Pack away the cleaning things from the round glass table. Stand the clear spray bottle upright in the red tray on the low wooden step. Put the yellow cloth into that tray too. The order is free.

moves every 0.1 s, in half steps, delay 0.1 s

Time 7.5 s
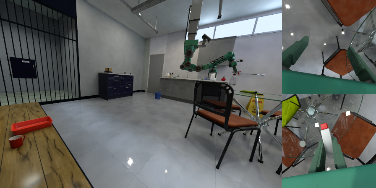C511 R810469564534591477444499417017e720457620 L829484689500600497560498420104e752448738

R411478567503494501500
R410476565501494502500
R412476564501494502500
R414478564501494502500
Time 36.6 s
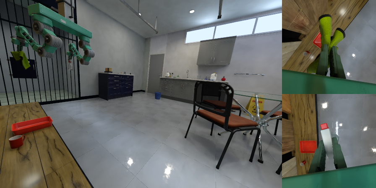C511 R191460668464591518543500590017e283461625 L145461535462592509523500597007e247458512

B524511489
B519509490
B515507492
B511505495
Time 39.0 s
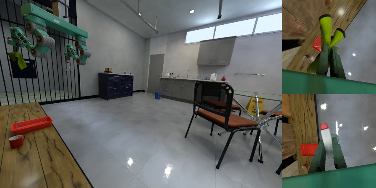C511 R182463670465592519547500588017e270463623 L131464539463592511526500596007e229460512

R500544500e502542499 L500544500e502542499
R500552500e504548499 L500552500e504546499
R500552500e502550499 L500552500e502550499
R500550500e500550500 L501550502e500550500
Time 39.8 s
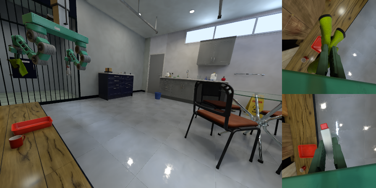C511 R183483670465592519547500588017e271482623 L131484539463592511527500596007e230478512

R500546500e500546500 L500548500e500546500
R500546500e500546500 L500546500e500546500
R500544500e498546501 L500544500e498546501
R500544500e500546500 L501544502e498546501
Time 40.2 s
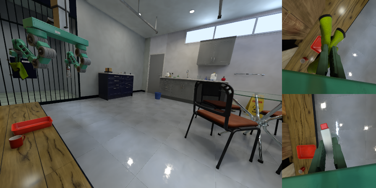C511 R182492670465592519547500588017e271492623 L131494539463592511526500596007e230488512

R500544500e500544500 L501544502e500546500
R500544500e500544500 L500544500e500544500
R500542500e500544500 L500544500e500544500
R500544500e500544500 L500544500e500544500
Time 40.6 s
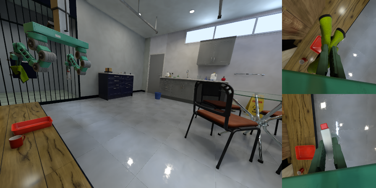C511 R183500670465592519547500588017e271501623 L131502539463592511526500596007e230497512

R500546500e500546500 L500546500e500546500
R500544500e500544500 L500544500e498544501
R500540500e498542501 L500542500e498542501
R500540500e498542501 L498540501e498542501
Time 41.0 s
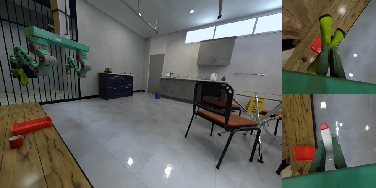C511 R182511670465592519547500588017e271510623 L131512539463592511526500596007e230507512

R500542500e500544500 L500542500e500542500
R500542500e500542500 L500542500e500542500
R500542500e500542500 L500544500e500542500
R500542500e500542500 L501544502e500544500
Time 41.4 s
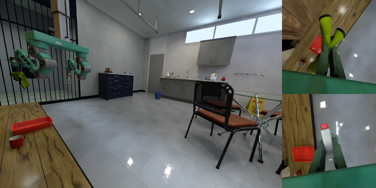C511 R182520670465592519547500588017e271519623 L131521539463592511526500596007e230515512

R500542500e500542500 L501542502e500544500
R501536502e498540501 L500536500e498540501
R501528502e496534501 L500528500e496534501
R500520500e496524501 L500520500e496526501
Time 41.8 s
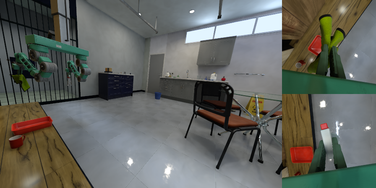C511 R183528670465591519547500588017e270528623 L131529539463592511526500596007e230524512

Re498512501 Le498514501
hold
hold
hold
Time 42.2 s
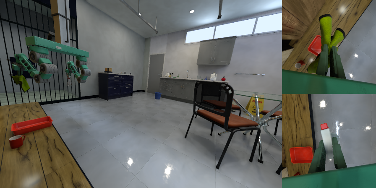C511 R183529670465592519547500588017e270531623 L131531539463592511526500596007e229528512

hold
hold
hold
hold
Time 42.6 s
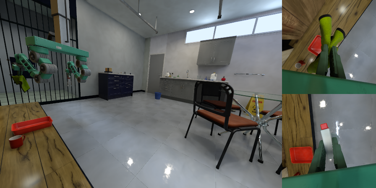C511 R183529670465592519547500588017e270531623 L131531539463592511526500596007e229528512

hold
R499514485500496500500 L502528495498504501500
R498528469500494500500 L504560488496506501500
R500542451499490498500 L508590480496508499500
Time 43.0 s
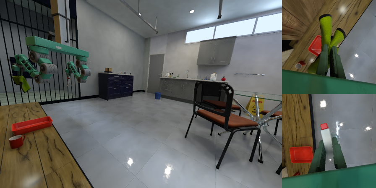C511 R182531668464591519545500589017e271532623 L131535538463592510528501596007e230528512

R500550439499488498500 L509602478496510499500
R497558431499486498500 L509614476494512502500
R497560429497484499500 L509614476494512502500
R497560429497484497500 L510614475494512502500
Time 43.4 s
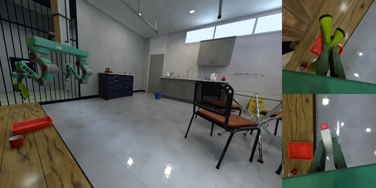C511 R182542655464592516538499593017e278536620 L133556533463592509533504594007e239535510

R497560429499484498500 L510614475492512503500
R496560427499484498500 L510616473492512501500
R498562427497484499500 L510616475494512500500
R498560427497484499500 L509614476494512502500
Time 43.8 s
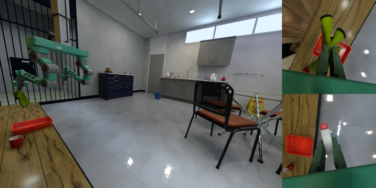C511 R181555640464593511527499596017e286539619 L135580528464593508541508591007e249539509

R498560429500484500500 L509614476494512502500
R498560429500484500500 L509614476492510503500
R496562427497484499500 L509616476492510503500
R496560427497484499500 L509614476494512500500
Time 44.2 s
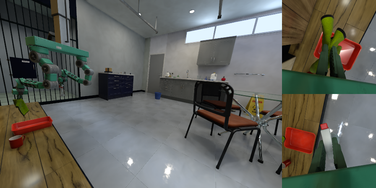C511 R181567625463593507516499599017e292541622 L137604523463593506547512588007e254541510

R496560427498484501500 L509614476494512500500
R497560429500484500500 L509612478494510502500
R497560429500484500500 L514614478494510502500
R498560429498484501500 L516612484494510502500
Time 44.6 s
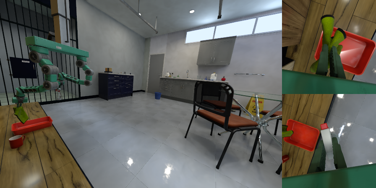C511 R180578612463593502506500600017e294542625 L138625519463593506552515584007e253543511

R496560427498484501500 L518610492494508502500
R497560429498484501500 L521598499496506501500
R496560427498484501500 L522584503
R498560429498484501500 L519572506
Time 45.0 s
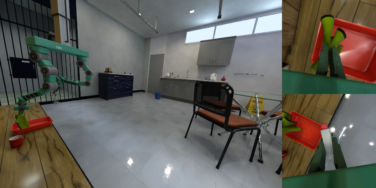C511 R179593596463593497493500600017e292544628 L142650517463593505556518581007e250546512

R498560429499484503500 L522570509
R497558429499484503500 L521566512
R497558429499484503500 L523566511
R497558429499484503500 L518566511
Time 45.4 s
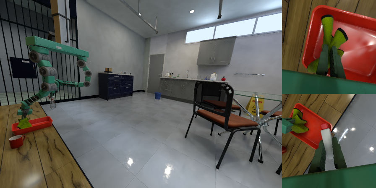C511 R179605581462592493482500598017e287546629 L147664518463593504556519581007e246548511

R497560429499486503500 L515568507e468516500
R495556432500486500500 L511570507e458516502
R495550438500486500500 L508568506e453514504
R496538451499488503500 L504558505e449510505
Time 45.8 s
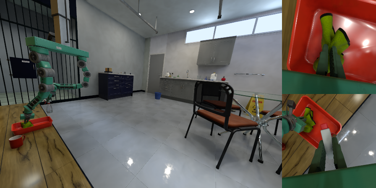C511 R178617566462592489472500596017e280549627 L150679520463593504556519581007e240551511

R499530466499492503500 L501548504500500500540e453508504
R500514483e489492493 L503528503499500498540e472504504
Re494490496 L503512501499502498540e490502501
R500500500 L500502500498502501540
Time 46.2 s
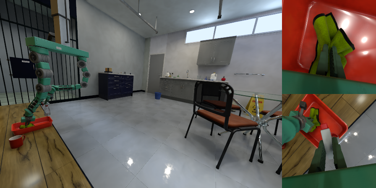C511 R177622560461591487467500594017e277550625 L150687521463593504556518581007e231553512

L500500500498502501540
L502498499500500500540
R500498500 L500498500500500500536
L500500500
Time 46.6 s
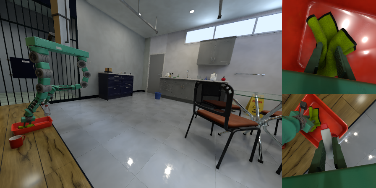C511 R178623560461591487467500595017e276550625 L150687521463593504556519581037e231553512

hold
hold
hold
hold
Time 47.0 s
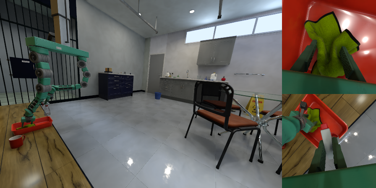C511 R177623560461591487467500595017e276550625 L150687521463593504556519580060e231553512

L500498500
L503486501
L506470500
L510446499
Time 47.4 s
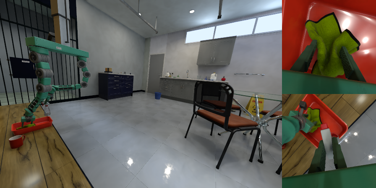C511 R177622560461591487467500595017e276550625 L150685521463593504556519580060e232553512

L514428497
L516412499
L516406499
L515410499
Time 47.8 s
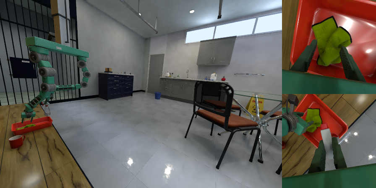C511 R178623560461591487467500595017e276550625 L154670520463593504556519580060e246550510

L514418497
L510434499
L506454500
L503478501
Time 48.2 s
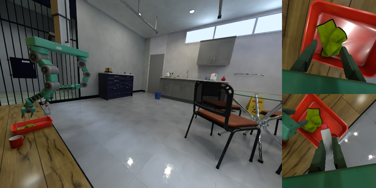C511 R178623560461591487467500595017e276550625 L157654520463593504556519580060e258544509

L500492500
hold
hold
hold
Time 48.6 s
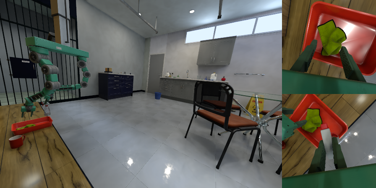C511 R177623560461591487467500595017e276550625 L157652520463593504556519580060e260543509

hold
hold
hold
L499500498
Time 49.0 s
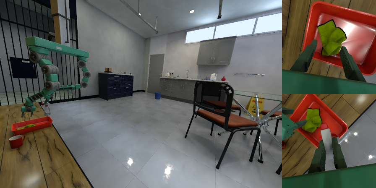C511 R178623560461591487467500595017e276550625 L157652520463593504556519580060e260543509

hold
hold
hold
R493510479500498500500 L492486490
R487524456 L484468478
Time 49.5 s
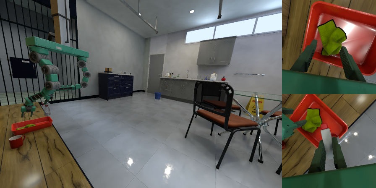C511 R178623560461591487467500595017e276550625 L157652520463593504556519580060e260543509

R481548439500496500500 L472450463
R478570438500496500500 L465440455
R485586452 L463436454
R493588473499498498500 L467440459
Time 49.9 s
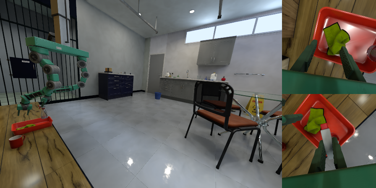C511 R174632549462591486465500594017e268550618 L152643513463593504556519580060e260542513

R500576489 L476452468
R501562497 L485468480
R502546499e490498491 L492484490e498508505
R500534500
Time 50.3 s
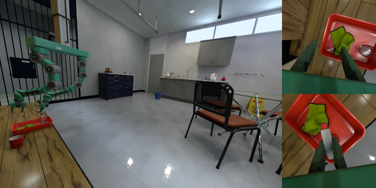C511 R173648545463592486465500593017e261551612 L147633506463593504556519580060e258542516

R500516500
R500506500
hold
hold
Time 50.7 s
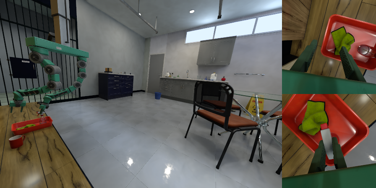C511 R173652545463592486464500593017e259551610 L146632506463593504556519580060e258543516

R500498500
R500500500
R500506500
R500510500
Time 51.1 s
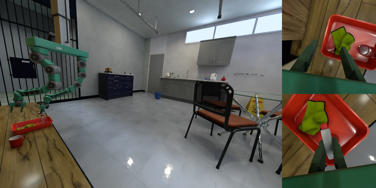C511 R173653545463592486464500593017e259551610 L146632506463593504556519580060e258543516

R500512500
R500512500
R500512500
R500512500
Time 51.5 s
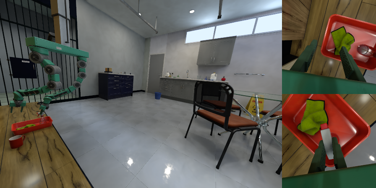C511 R173655545463592486464500593017e258551609 L146632506463593504556519580060e258543516

R500500500
R503500503
hold
R503500501500500500500
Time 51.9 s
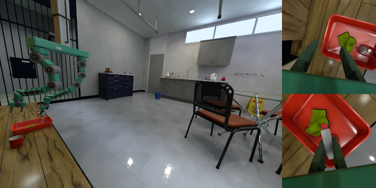C511 R173655545463592486464500593017e258551609 L146632506463593504556519580060e258543516

hold
R500500500
R500500500500500500540
R500500500500500500540
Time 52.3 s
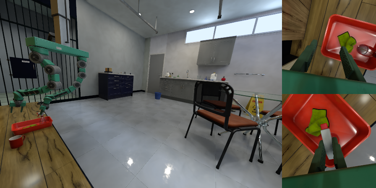C511 R173655545462592485464500593017e258551609 L146632506463593504556519580060e258543516

R501500502500500500540
R500500500500500500540
R500500500500500500540
R500500500500500500538
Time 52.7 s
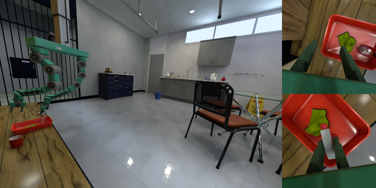C511 R173655545462591486464500593027e258551609 L146632506463593504556519580060e258543516

hold
hold
hold
hold
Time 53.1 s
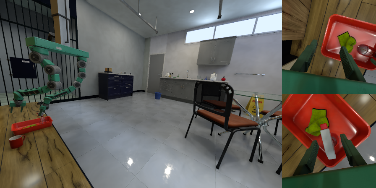C511 R173655545462591486464500593062e258551609 L146632506463593504556519580060e258543516

hold
R504488501
R510474503
R520454508
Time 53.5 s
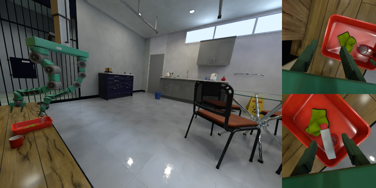C511 R173654545462591486464500593065e259551610 L146632506463593504556519580060e258543516

R527438512
R530422513
R530414513
R527414510
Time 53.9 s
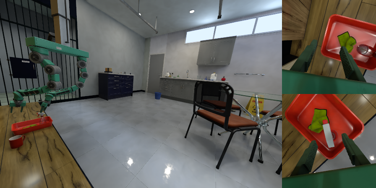C511 R178642547462591485464500593065e267551617 L146632506463593504556519580060e258543516

R524422509
R519436506
R512452504
R507476502
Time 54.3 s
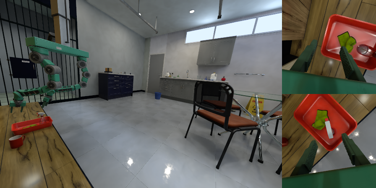C511 R184626549462591485464500593065e274550624 L146632506463593504556519580060e258543516

hold
hold
hold
hold
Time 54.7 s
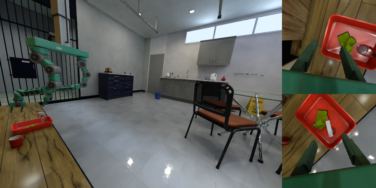C511 R184623550462591486464500593065e275550624 L146632506463593504556519580060e258543516

hold
hold
hold
hold
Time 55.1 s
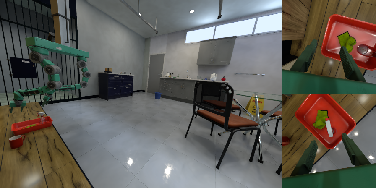C511 R184623550462592486464500593065e275550624 L146632506463593504556519580060e258543516

hold
hold
hold
hold
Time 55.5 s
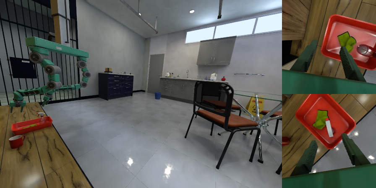C511 R184623550462591486464500593065e275550624 L146632506463593504556519580060e258543516

done
